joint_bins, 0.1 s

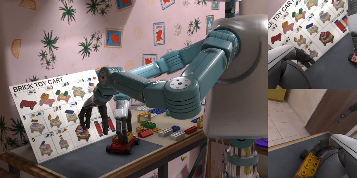R joints 71 -14 -84 50 95 -57 -39, 412 197 63, -17 1 -99, -8 100 2, 57, tips 17 11 124, 24 83 125, 7 82 125. L joints 20 71 -17 116 65 -60 11, 461 360 143, 0 1 -100, -94 34 0, 80, tips 16 1 124, 24 -95 126, 7 -95 125. Torso joints 318. Base. Camera -130 1506 585, 35 -91 -23, -93 -36 -2

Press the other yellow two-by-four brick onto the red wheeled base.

127 127 128 125 128 128 126 113 128 128 128 128 128 128 128 128 128 128 128 128 128 128 128 128 213 128 128 128 128 128 128 128 128 128 128 128 128 128
